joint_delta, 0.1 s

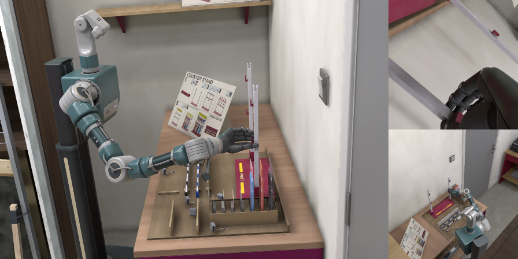R joints 44 24 -4 69 91 -61 -155, 759 -194 227, 97 23 -2, -23 97 -12, 10, tips 15 33 124, 20 59 125, 4 57 125, -13 55 121, -27 55 109. Torso joints 664. Base. Camera 1059 -1730 903, -30 88 -36, 95 29 -8

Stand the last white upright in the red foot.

R500500500499499500499502t500499500i500501500m500501500r500501500l500502500 B500500500
